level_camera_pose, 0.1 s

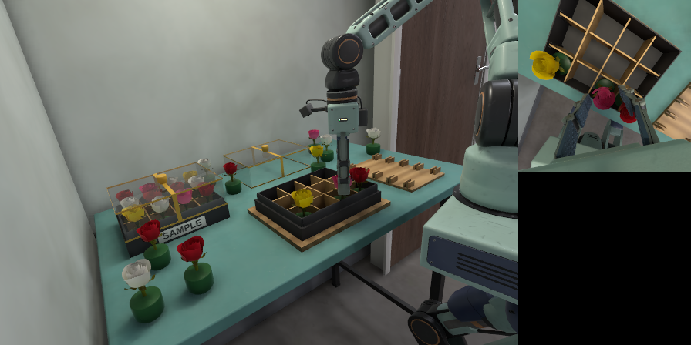R 166 278 623, -1 100 -1, 23 1 97, 64. Base. Camera 371, -4 35 93, 99 12 0
R542570406499600499523501597064 B500500500

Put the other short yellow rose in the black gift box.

R541561406499600499523501597064
